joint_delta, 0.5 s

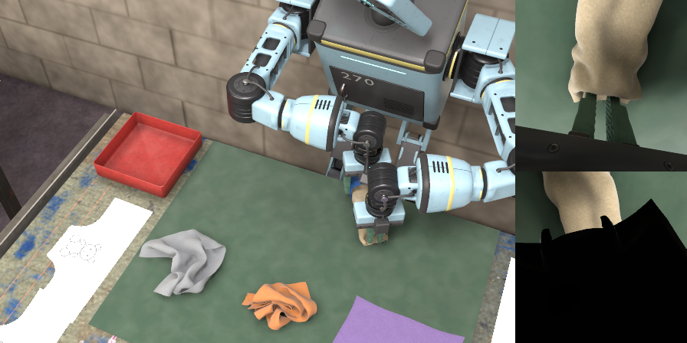R joints 116 3 -92 103 88 -88 70, 372 70 894, -2 1 -100, 49 -87 -2, 73. L joints 114 35 -92 103 86 -87 -81, 491 145 871, -2 1 -100, -50 86 2, 12. Torso joints 393. Base. Camera 1405 322 2158, -58 -31 -75, -44 90 -3

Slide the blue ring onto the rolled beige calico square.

R500495501485500500489495 B500500500
